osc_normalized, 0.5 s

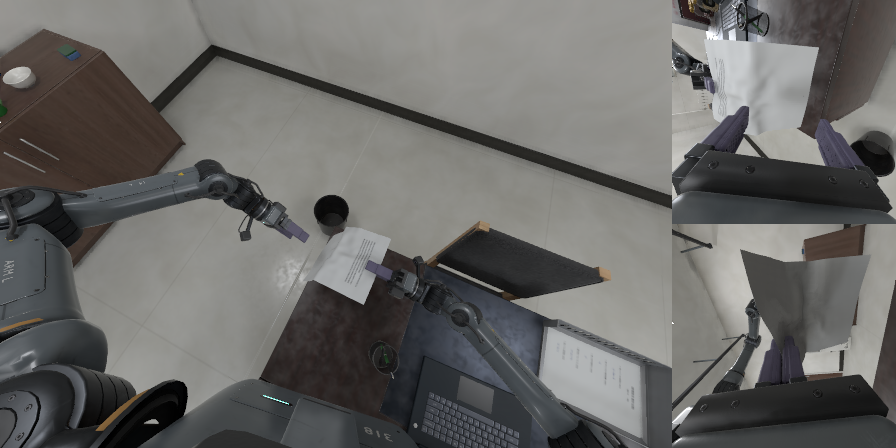R 356 -50 1003, 18 98 10, 2 9 -100, 6. L 397 192 986, -16 -72 -67, 19 65 -74, 94. Base. Head 15 69. Camera 214 14 1656, 35 9 -93, 26 -97 0

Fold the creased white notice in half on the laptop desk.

[-0.010, -0.044, 0.013, 0.014, -0.002, 0.001, 1.00, 0.003, -0.011, 0.040, -0.033, 0.044, 0.091, -0.99, 0.000, 0.000, 0.000, 0.000, 0.000]
